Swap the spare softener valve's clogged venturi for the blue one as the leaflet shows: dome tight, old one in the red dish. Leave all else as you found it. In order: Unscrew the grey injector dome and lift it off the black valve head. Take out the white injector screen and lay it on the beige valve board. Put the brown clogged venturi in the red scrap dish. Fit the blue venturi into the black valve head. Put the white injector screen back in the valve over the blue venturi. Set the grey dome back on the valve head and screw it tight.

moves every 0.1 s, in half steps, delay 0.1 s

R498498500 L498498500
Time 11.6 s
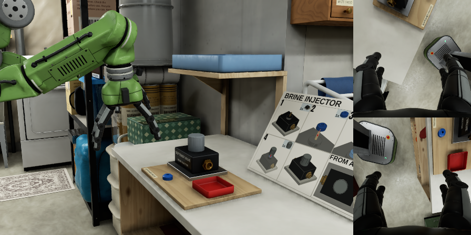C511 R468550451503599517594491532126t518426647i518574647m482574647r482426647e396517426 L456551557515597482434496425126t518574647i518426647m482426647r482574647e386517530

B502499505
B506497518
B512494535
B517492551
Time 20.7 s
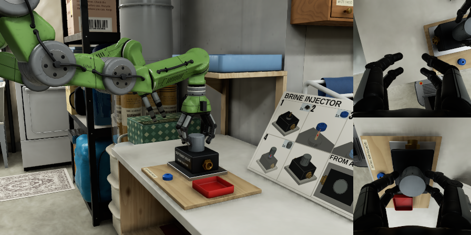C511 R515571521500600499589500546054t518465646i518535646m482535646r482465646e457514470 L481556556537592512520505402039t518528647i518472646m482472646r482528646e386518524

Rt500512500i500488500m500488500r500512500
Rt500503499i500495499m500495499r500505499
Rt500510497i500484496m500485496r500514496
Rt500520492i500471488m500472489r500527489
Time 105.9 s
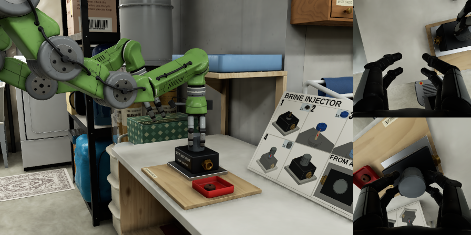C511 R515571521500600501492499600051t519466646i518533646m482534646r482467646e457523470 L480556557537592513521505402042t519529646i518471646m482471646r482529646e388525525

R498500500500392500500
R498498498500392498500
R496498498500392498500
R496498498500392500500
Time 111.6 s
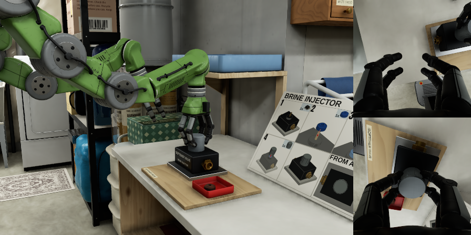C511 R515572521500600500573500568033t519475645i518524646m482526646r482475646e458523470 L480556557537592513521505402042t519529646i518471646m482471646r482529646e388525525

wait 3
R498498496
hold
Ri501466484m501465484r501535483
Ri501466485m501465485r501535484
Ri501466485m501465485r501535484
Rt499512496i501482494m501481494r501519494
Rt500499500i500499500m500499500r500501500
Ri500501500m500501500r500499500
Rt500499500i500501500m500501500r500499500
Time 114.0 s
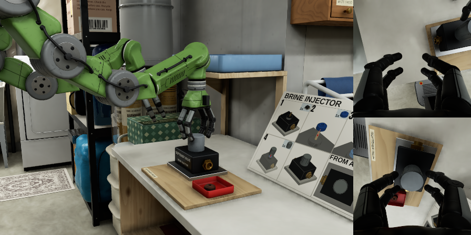C511 R515565521500600500577500564056t518464646i518536646m482536647r482464647e459521471 L480556557537592513521505402042t519529646i518471646m482471646r482529646e388525525

R466474403514514481500
R462480386516516477500
R462486382516516475500
R464490384516518477500
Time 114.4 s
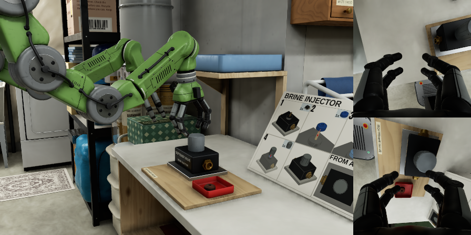C511 R510558505514599509581483557056t518464646i518536646m482536647r482464647e448533457 L480556557537592512521505402042t519529646i518471646m482471646r482529646e388525525

R465496391516518479500
R468502401514516481500
R474506426509512485500
R487504463
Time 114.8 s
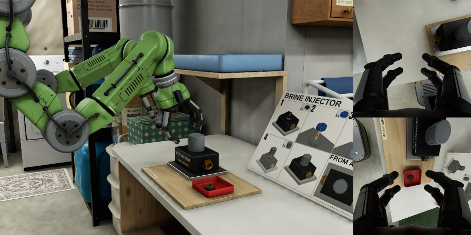C511 R503556483531593519582464544056t518464646i518536646m482536647r482464647e431544440 L480556557537592512521505402042t519529646i518471646m482471646r482529646e388524525

R495502490
hold
hold
hold
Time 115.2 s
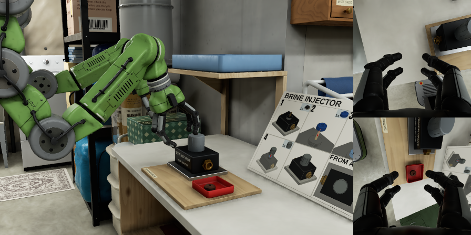C511 R502556478535592519582460541056t518464646i518536646m482536647r482464647e427546437 L480556557537592513521505402042t519529646i518471646m482471646r482529646e389524525

hold
R498500498
R498502500
hold
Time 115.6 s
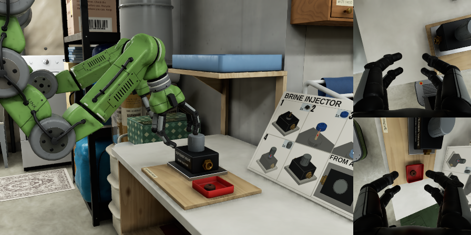C511 R502556478534592519582461541056t518464646i518536646m482536647r482464647e427546437 L480556557537592513521505402042t519529646i518471646m482471646r482529646e388525525

hold
hold
R498498498
hold
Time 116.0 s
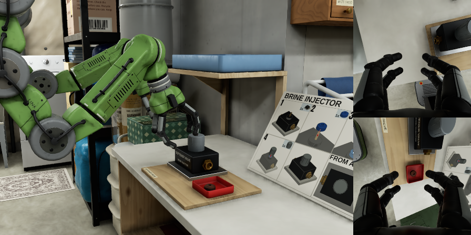C511 R502557478534592519582461541056t518464646i518536646m482536647r482464647e426546437 L480556557537592513521505402042t519529646i518471646m482471646r482529646e388525525

hold
hold
hold
hold
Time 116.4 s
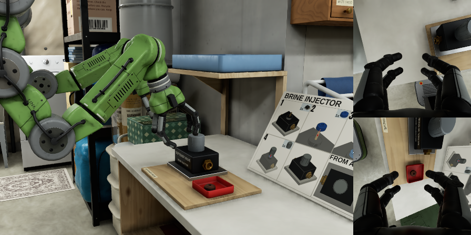C511 R502557478534592519582461541056t518464646i518536646m482536647r482464647e426546437 L480556557537592513521505402042t519529646i518471646m482471646r482529646e388525525

done
